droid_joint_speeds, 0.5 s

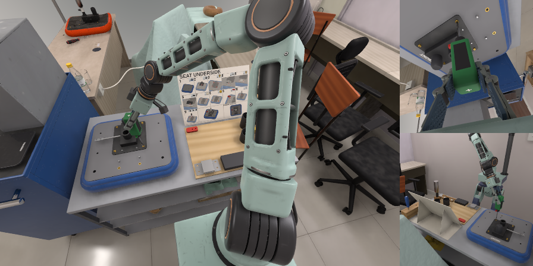R joints 26 43 57 108 -13 25 -49, 522 290 258, 15 56 -81, -97 26 0, 41. Torso joints 393. Base. Camera -7 117 773, 61 -14 -78, -23 -97 0

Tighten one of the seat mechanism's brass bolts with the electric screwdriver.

[0.00, 0.00, 0.00, 0.00, 0.00, 0.00, 0.00, 0.77, 0.000, 0.000, 0.000, 0.000]
